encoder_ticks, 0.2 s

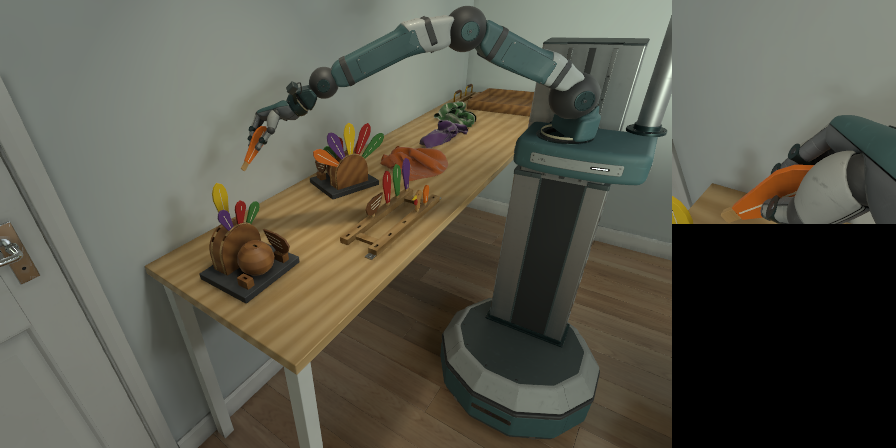R joints 53 53 59 12 53, 580 -642 303, 66 -9 -75, -5 -100 7, 2, tips 15 38 124, 24 55 126, 7 55 126. Torso joints 703. Base. Camera 1253 150 653, -67 -54 -52, -60 80 -7
2656,2652,2720,2179,2648,2,15,38,124,24,55,126,7,55,126,703,0,0,2048

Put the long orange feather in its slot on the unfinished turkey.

2662,2690,2756,2100,2650,0,16,48,121,23,51,124,6,50,123,702,0,0,2048
